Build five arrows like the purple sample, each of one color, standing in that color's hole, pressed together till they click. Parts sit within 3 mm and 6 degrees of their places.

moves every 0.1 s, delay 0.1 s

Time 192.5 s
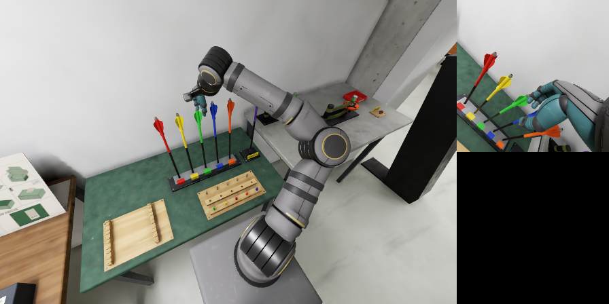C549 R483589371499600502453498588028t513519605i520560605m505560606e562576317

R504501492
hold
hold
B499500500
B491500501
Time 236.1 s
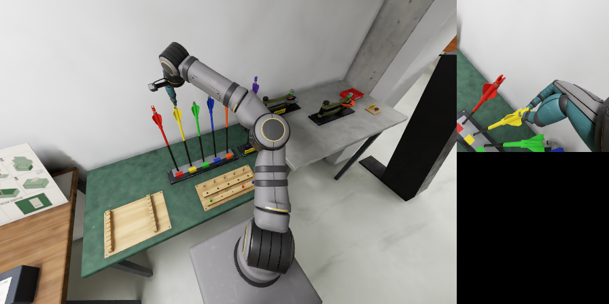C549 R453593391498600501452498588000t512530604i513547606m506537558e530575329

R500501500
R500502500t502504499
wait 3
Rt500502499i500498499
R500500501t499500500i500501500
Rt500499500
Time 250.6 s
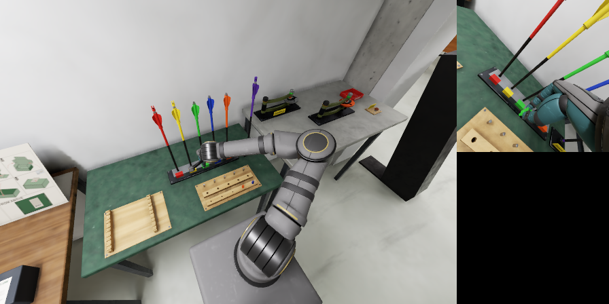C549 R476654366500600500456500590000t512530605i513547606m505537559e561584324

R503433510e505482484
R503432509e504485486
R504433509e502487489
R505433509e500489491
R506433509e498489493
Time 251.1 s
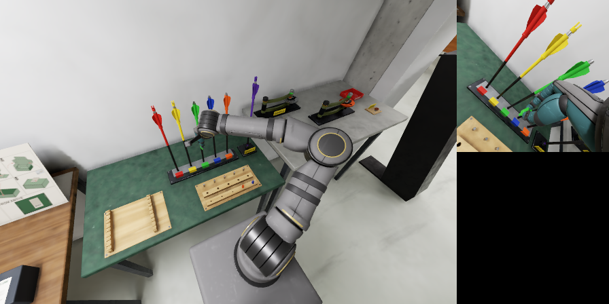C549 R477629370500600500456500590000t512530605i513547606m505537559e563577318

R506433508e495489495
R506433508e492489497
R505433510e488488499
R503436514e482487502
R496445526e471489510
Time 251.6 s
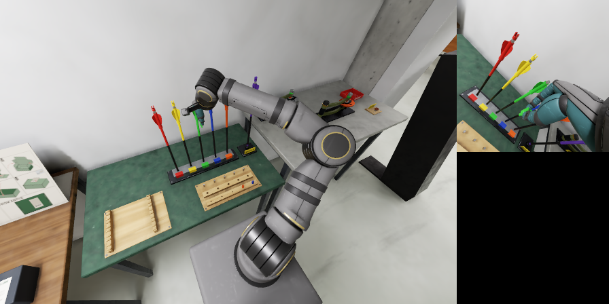C549 R479602373500600500456500590000t512530605i513547606m505537559e561572316

R488458539
R480477552
R476492556
R479502548
R484505535
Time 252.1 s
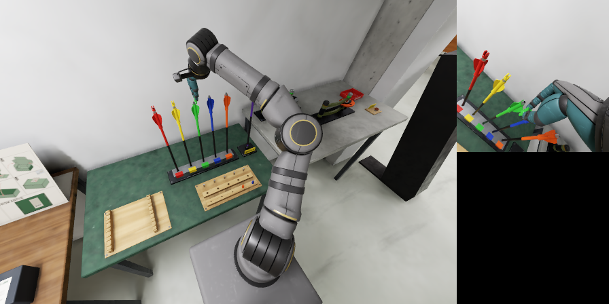C549 R473586391500600499456501590000t512530605i513547606m505537559e545570322

R491504520
hold
hold
hold
hold
R500504502501503501500
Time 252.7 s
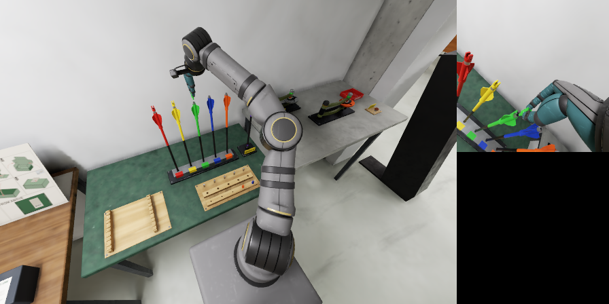C549 R470587398500600500456500590000t512530605i513547606m505537559e536572326

R500508504501506501500
R500510504e503504502
R500510502
R500509501
R501509500
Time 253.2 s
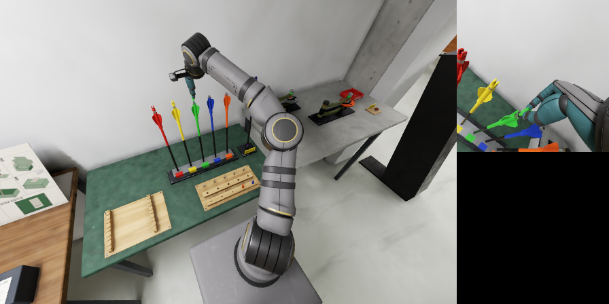C549 R470590399500600501461499592000t512530605i513547606m505537559e537573326

R500508500
R499507501
R499506501
R499506501
Rt502505498i501495498m500500499
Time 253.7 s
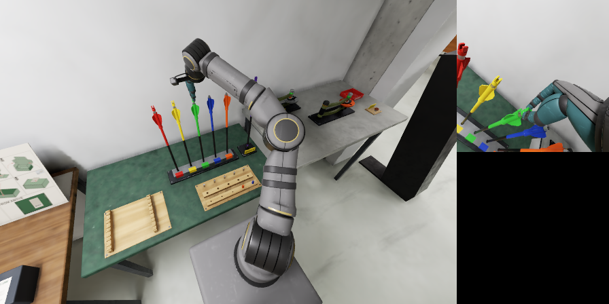C549 R469593399500600501461499592000t512530605i513547606m505537559e538573327

hold
R500501501
R500500501
R500499501
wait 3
Rt500503499i500498499
R500499501t499500500i500499500
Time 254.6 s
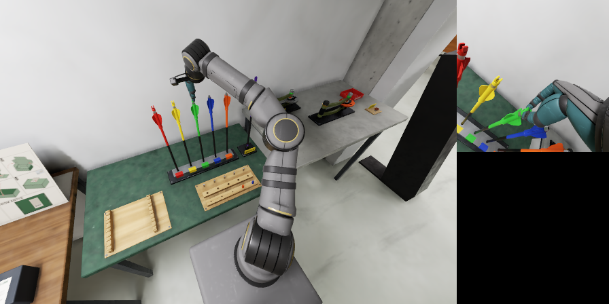C549 R469593399500600501461499592000t513530604i514547606m505537558e538573327

Rt500499500i500501500
Rt500499500i500501500
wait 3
R498500501
R497500503
R496500504
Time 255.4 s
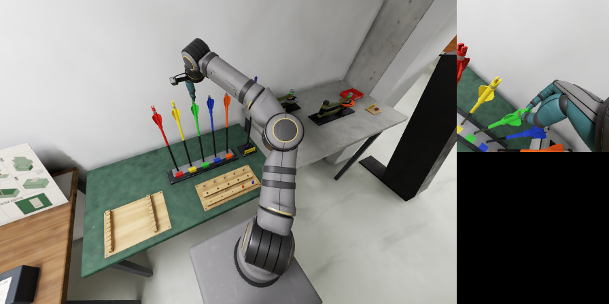C549 R469593399500600501461499592001t513528605i514548606m505537558e537573327

R497500505
hold
hold
R501499500
R501499499
hold
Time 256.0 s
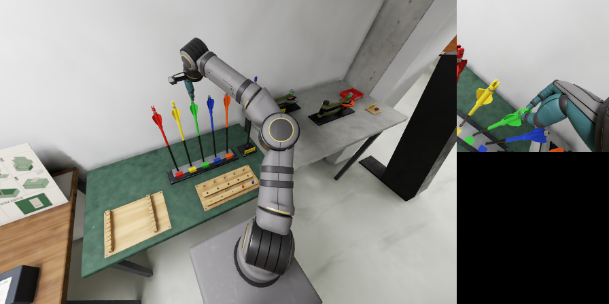C549 R468593400500600501461499592001t513528605i514548606m505537558e535574328

hold
hold
Rt501498500i500502500
Rt500494500i499507500m500500502
Rt500495500
Rt499498500m500499503
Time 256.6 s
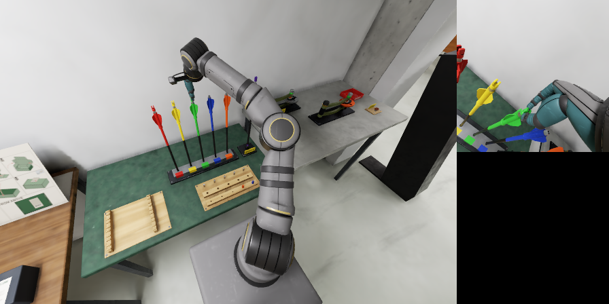C549 R468593400500600501461499592006t513525605i513551606m505537559e536574327

Rm500500502
Rm500500502
hold
Rm500500501
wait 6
R501500499500503500500t500505500i500494500
R501500497500506500500
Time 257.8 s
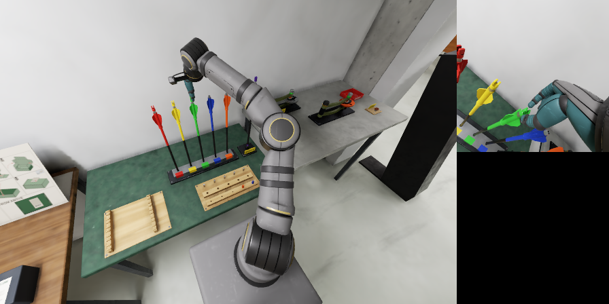C549 R468593400500600501461499592009t512524605i513555606m505536562e536574327

Rt501505500i501493500
R501500498t500505500i501493500
Rt500505500i501493500
Rt500501500i500496499
Rt501503499i501496498m500500499
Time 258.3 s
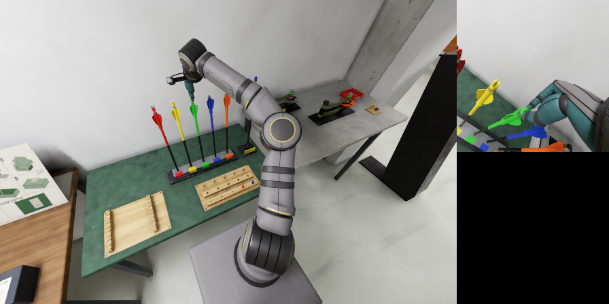C549 R468593399500600501466499594000t512530605i513547606m505536562e536573327

Rm500500498
hold
Rt500503499i500497499m500500498
hold
R501499501
R501499501500498500500
R501499501500495500500
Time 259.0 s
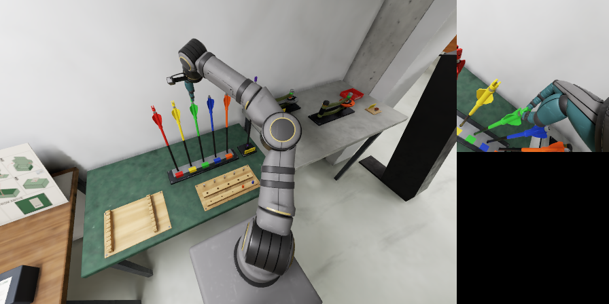C549 R468593399500600501466499594000t513529605i513547606m505537559e536573327

R502500498
R504502496
R504501496
hold
hold
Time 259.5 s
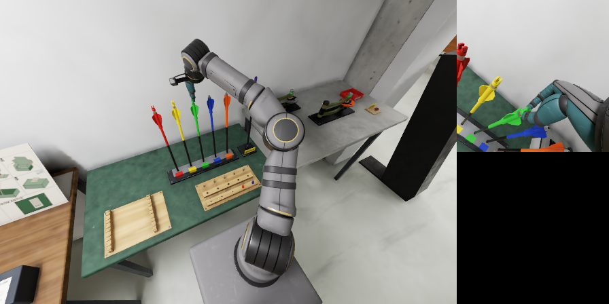C549 R469593399500600501462499592000t513529605i513547606m505537559e538573326

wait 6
Rt500502500i500498500
Rt500501500i500499500
Rt500499500i500501500
Rt500498500i500502500
hold
Ri500501500
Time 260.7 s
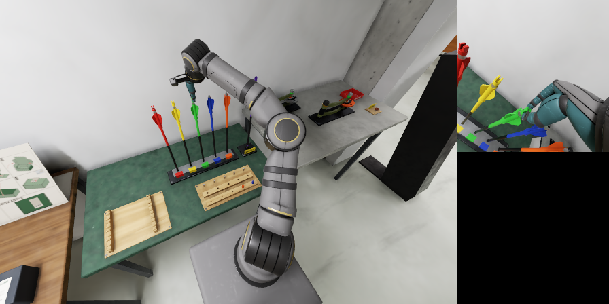C549 R470593398500600501462499592002t513528605i513549606m505536559e538573326

hold
R500499500
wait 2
Rt500501500i500501500m500500501
R501499501t500502500m500500502
R499500504
R498500506m500500502
R497500507
R497500506
hold
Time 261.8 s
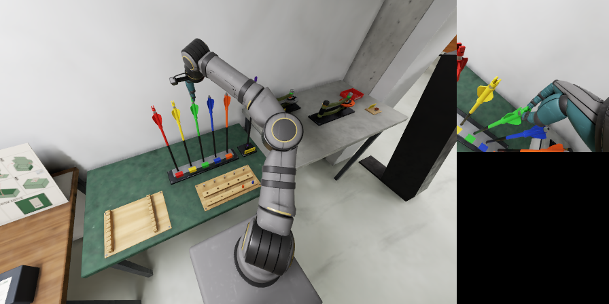C549 R469593400500600501462499592001t513529605i513550606m505536562e537573327

hold
hold
R501499499
hold
hold
hold
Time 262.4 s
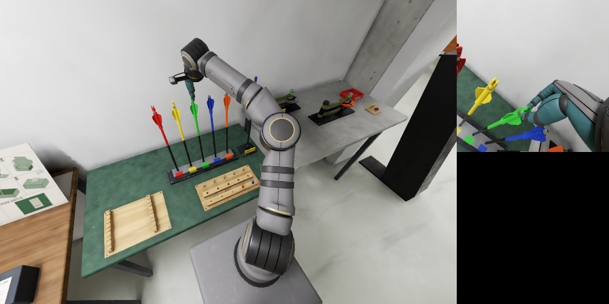C549 R469593400500600501462499592001t513529605i513550606m505536562e536573327

hold
hold
R501500499
Re502503502
hold
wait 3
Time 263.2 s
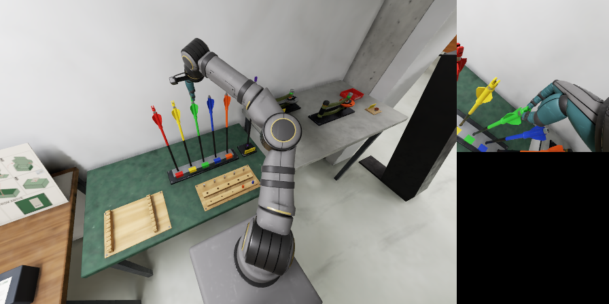C549 R469593400500600501462499592001t513529605i513550606m505536562e536574327

Rt500496499i499504499
Rt500495499i499505499
hold
Rt500497500
hold
hold
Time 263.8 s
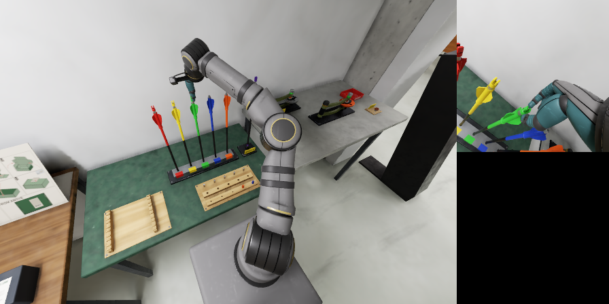C549 R469593400500600501462499592008t513524604i513554605m505537562e536574327

hold
hold
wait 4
R499500500500502500500t500505500i500496500
R498500500500503500500
Rt500505500
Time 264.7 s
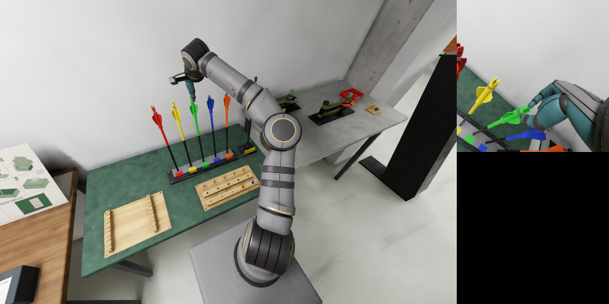C549 R469593400500600501462499593008t513525604i513554605m505537562e536574327

Rt500504500i500496500
Rt500504500i500496500
Rt500504500i500496500
Rt500501500i500499500
R500500500t500502499i500498499m500500499
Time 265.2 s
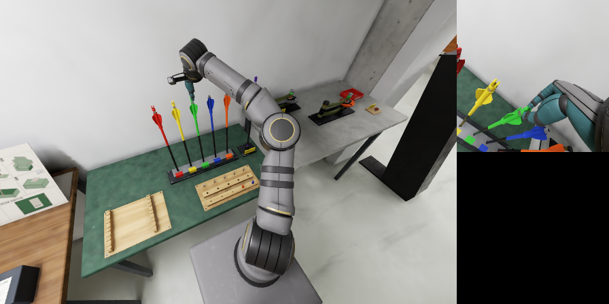C549 R468593400500600501464499593000t513530605i513549605m505537562e536574327

Rt501504499i501496499m500500498
R500500499
R503501497t500504499m500500498
R505501495
R505501495
R503500497
hold
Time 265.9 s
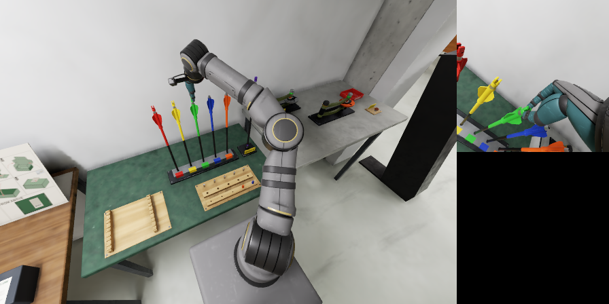C549 R469594399500600501464499593000t513531605i514548606m505537560e538573327

hold
Rt500502499i500497499
Rt500501500i500499500
R500499501t500499500i500501500
Rt500499500
Ri500501500
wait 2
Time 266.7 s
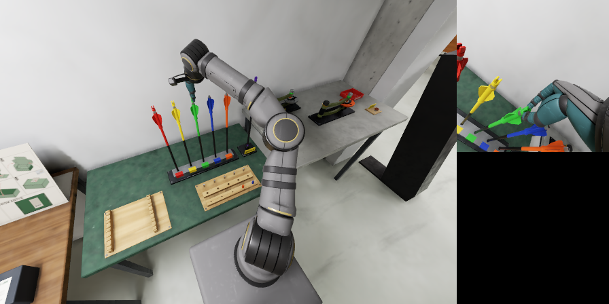C549 R469593399500600501464499593001t512529605i514550606m505537559e538573327

R500500502
R499500504
R499500506
R498500506
hold
hold
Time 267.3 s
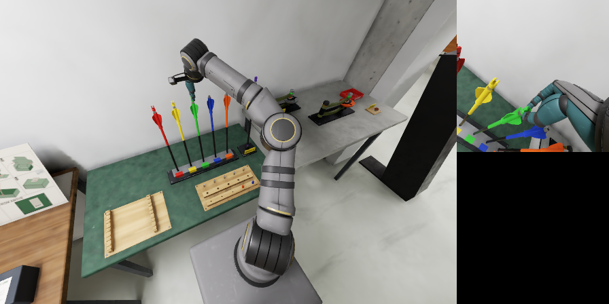C549 R469593400500600501464499593001t513529605i514550606m505537559e536573327

R500499500
R501499499
hold
hold
hold
hold
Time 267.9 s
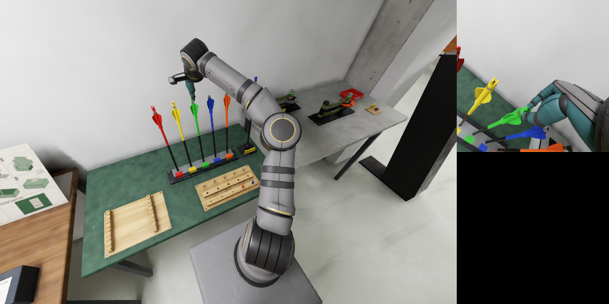C549 R469593400500600501464499593001t513529605i514550606m505537559e536573327

Rt500495500i499505500
Rm500500502
hold
hold
Rm500500501
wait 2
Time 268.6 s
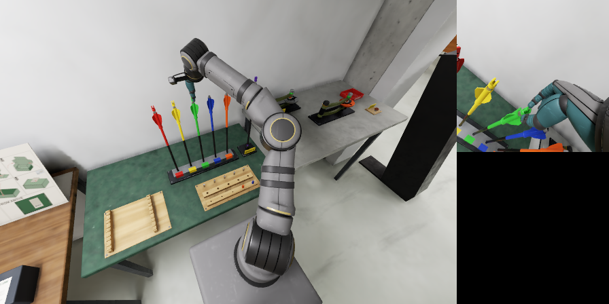C549 R469593400500600501464499593008t512525605i513554606m506537561e536573327

hold
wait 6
R500494500
R501488498
R506479487
R513475473
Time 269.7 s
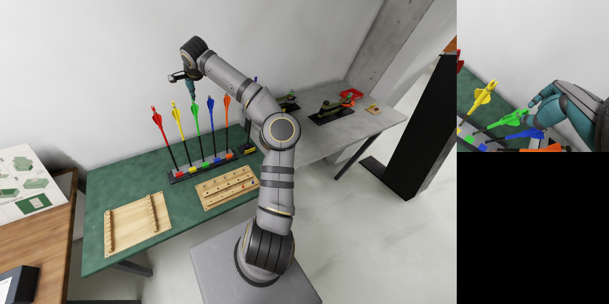C549 R469592400500600501464499593008t512525605i513554606m506537562e535573327

R522480458500499500500e537485478
R528492448e549488474
R534510449e556496472
R537525457e557505473
R537540473499499499500
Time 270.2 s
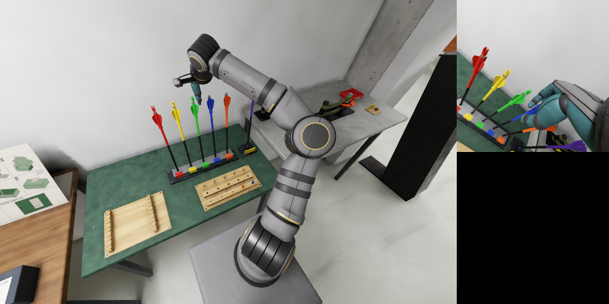C549 R477586385500600501463498593008t512525605i513554606m506537562e550568319

R536550489
R533557501499498500500
R532560507e532526493
R530561509e528527494
R529561510500499500500e525526494
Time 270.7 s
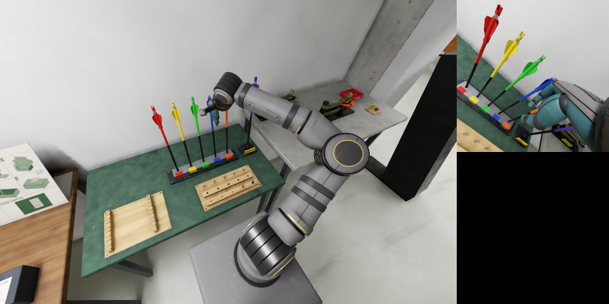C549 R493609380500600501462499592008t512525605i513554606m506537562e567575312

R528562509e521525494
R527562508500499500500e519524494
R526563507499499500500e517524495
R525563506e515524496
R524563505500498500500e513524496
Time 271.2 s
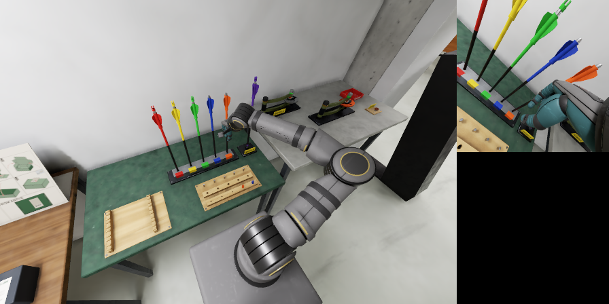C549 R504634383500600501461499592008t512525605i513554606m506537562e577585310

R522564504e512526497
R522564502e510525497
R522564500500499500500e510528497
R525563496e511527493
R528561492500499499500e512526489
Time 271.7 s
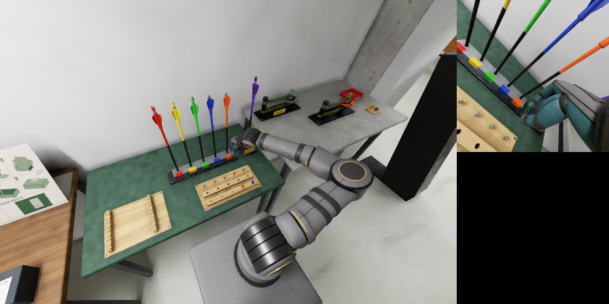C549 R512658384500600501459499591008t512525605i513554606m506537562e582596308

R532556486500499499500e513524483
R536551479e515521475
R540542471500499500500e517515465
R542537465e516509460
R537539467499498500500e514511463
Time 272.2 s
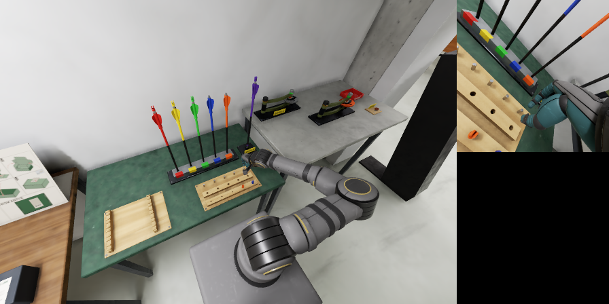C549 R528682377500600501458499591008t512525605i513554606m506537562e587605300

R529545473
R517541484
R508531492
R502517498
hold
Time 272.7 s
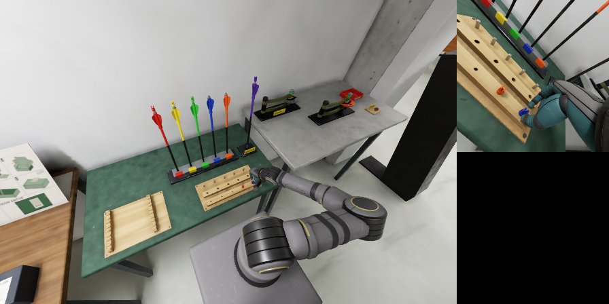C549 R537697368500600500456500590008t512525605i513554606m506537562e591612290

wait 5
R499499500
hold
hold
hold
Rt500503500i500496500
Rt500506500i501493500
